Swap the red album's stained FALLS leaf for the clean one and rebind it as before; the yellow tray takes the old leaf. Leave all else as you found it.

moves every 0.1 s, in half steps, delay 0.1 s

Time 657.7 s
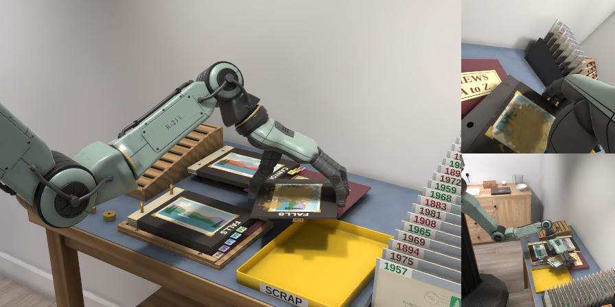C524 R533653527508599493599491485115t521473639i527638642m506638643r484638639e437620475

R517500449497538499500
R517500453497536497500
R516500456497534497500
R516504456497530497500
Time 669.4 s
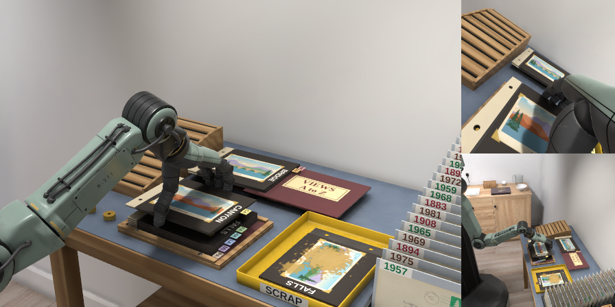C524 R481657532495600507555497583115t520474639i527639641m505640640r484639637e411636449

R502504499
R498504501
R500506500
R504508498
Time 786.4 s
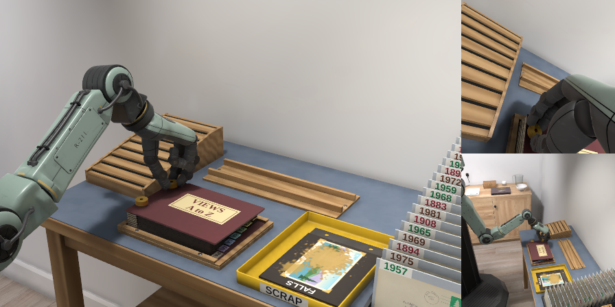C524 R470654553500600500580499560011t513542647i533570649m510574650r487552568e410633462

Rt516526490i496487495m497483492
Rt507511497i498494498m499492497
Rt499500500i501500500m501500500
Rt500499500i500501500m501500500
Rm501500500
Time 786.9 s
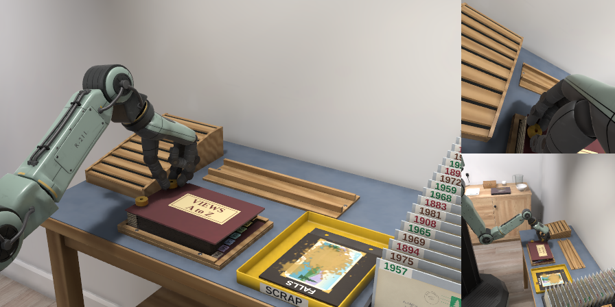C524 R470654553500600500580499560013t513541647i533571650m509575650r487552568e410633462

Rt501500500i499501500m500501500
Rt501498500i500502500m500502500
Rt502494500i499506499m500506499r500499502
Rt505489500i500510499m499510499r500497507
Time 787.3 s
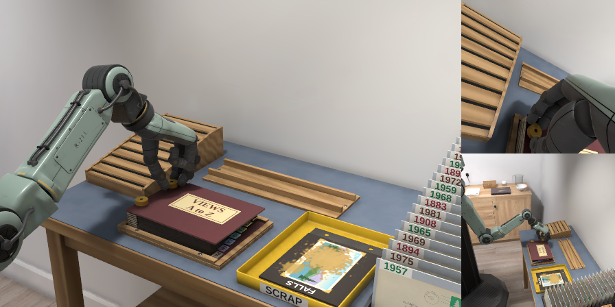C524 R470654553500600501580499560018t513539647i533574650m509577650r487552568e410633462

Rt505488501i497513500m499513499r500497508
Rt504489501i498512501m499510500r500498508
Rt502489501i498510501m500508501r500499505
Rt501489500i500509500m500508500
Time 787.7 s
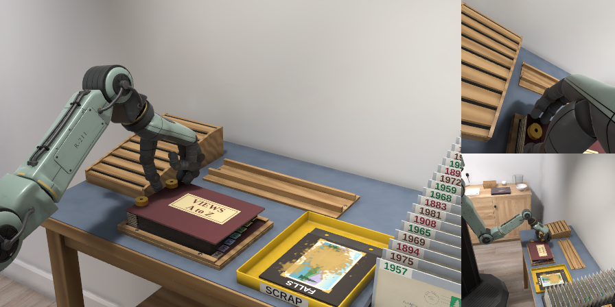C524 R470654553500600501580499560046t518525648i531589650m508591649r487549577e410633462

Rt501489500i500510500m500510500r500500502
Rt501489500i500510500m500512500r500500501
Rt500489500i500511500m500511500
Rt500489500i500511500m500510500
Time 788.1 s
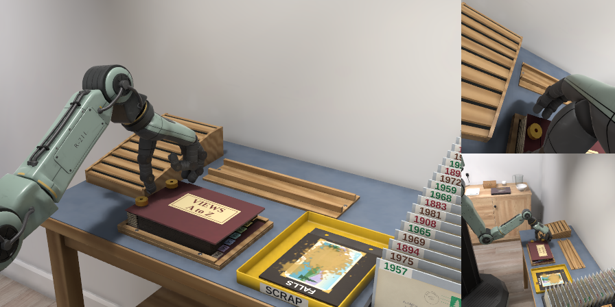C524 R470654553500600501580499560072t519511649i531601650m509603650r487548580e410633462

Rt500489500i500511500m500510500
Rm500506500
hold
R500498500
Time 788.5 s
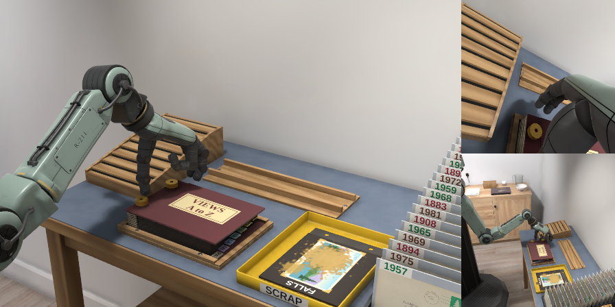C524 R470654553500600501580499560096t519499648i531614650m509614650r487548580e410633462

R501484497
R500466496500502500500
R497450488
R490438478
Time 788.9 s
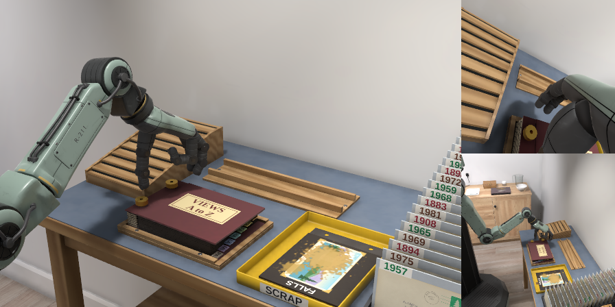C524 R470649552500600501581499559096t519499648i531614650m509614650r487548580e411633463

R481440462500492500500
R473450444498482501500
R469456431498478501500
R466460423499478503500
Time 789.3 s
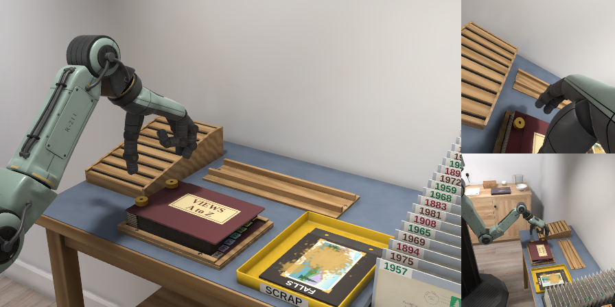C524 R466637542501600501575499566097t519499648i531614650m509614650r487548580e411633462

R465462421499480503500
R465462421498480501500
R465462421498480501500
R466464423498480501500
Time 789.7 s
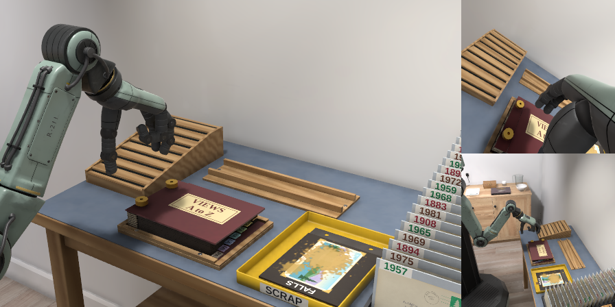C524 R458628525501600501564498577097t519499648i531614650m509614650r487548580e408636453

R472470438498484501500
R483482462496490502500
R494494485497496503500
R499500498
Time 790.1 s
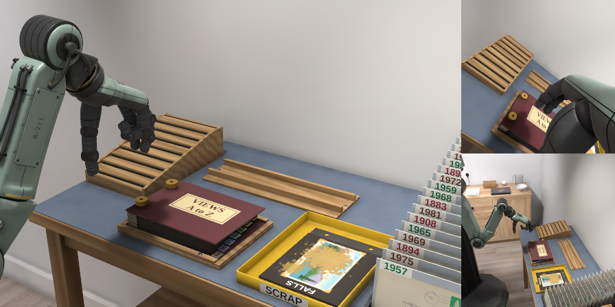C524 R453623514500600501556499583097t519499648i531614650m509614650r487548580e407636449

hold
hold
hold
hold
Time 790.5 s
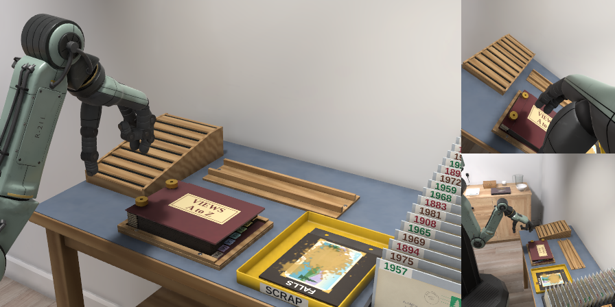C524 R453623514500600501556500583097t519499648i531614650m509614650r487548580e407636449

hold
R498498501
R498498501
hold
hold
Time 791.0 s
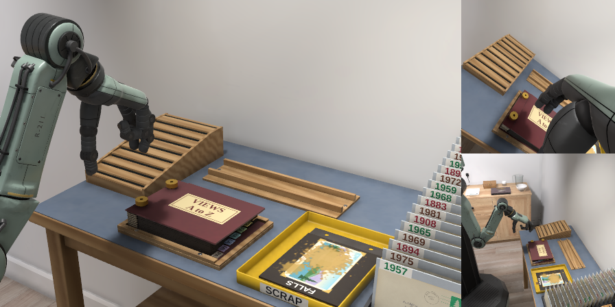C524 R452623514500600500556500583097t519499648i531614650m509614650r487548580e408636450

hold
hold
hold
hold
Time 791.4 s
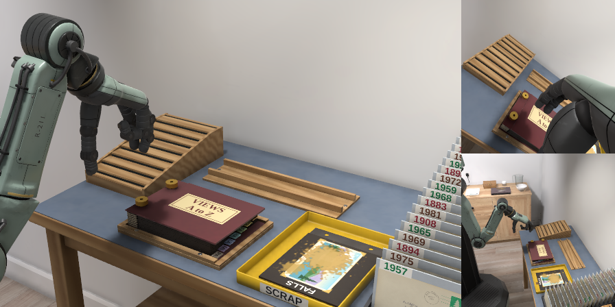C524 R453623514500600500556500583097t519499648i531614650m509614650r487548580e408636450

hold
hold
hold
hold
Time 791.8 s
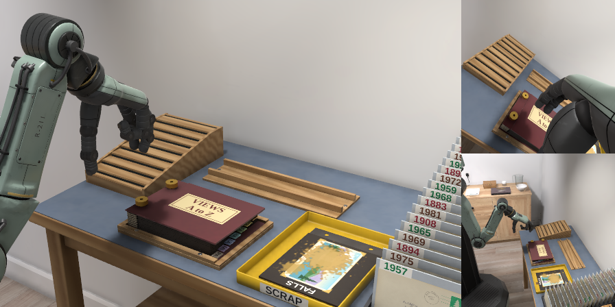C524 R453623514500600500556500583097t519499648i531614650m509614650r487548580e408636450

done
